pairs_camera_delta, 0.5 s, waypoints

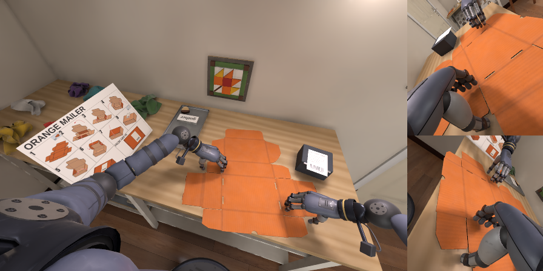R 351 290 604, -12 62 77, -86 -46 24, 70, tips 15 4 124, 21 90 125, 4 90 125, -12 90 122, -28 92 108. L 40 148 737, 14 70 70, -98 -3 22, 70, tips 15 -4 125, 21 -89 126, 4 -89 125, -13 -90 122, -28 -91 108. Base. Camera 664, 0 -68 -73

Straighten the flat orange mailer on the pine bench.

R: position x=+0 y=+5 z=+6 rotation rx=+0.0 ry=+0.1 rz=+0.0 grip=+1 thumb thumb_x=+0 thumb_y=+0 thumb_z=+0 index index_x=+0 index_y=-1 index_z=+1 middle middle_x=+0 middle_y=+1 middle_z=+0 ring ring_x=+0 ring_y=+0 ring_z=+0 little little_x=+0 little_y=-1 little_z=+0 | L: position x=+1 y=+5 z=+4 rotation rx=+0.1 ry=+0.0 rz=-0.2 thumb thumb_x=+0 thumb_y=+0 thumb_z=+0 index index_x=+0 index_y=+0 index_z=+0 middle middle_x=+0 middle_y=+0 middle_z=+0 ring ring_x=+0 ring_y=+0 ring_z=+0 little little_x=+0 little_y=+0 little_z=+0 | base forward=+0 left=+0 turn_left=+0.0
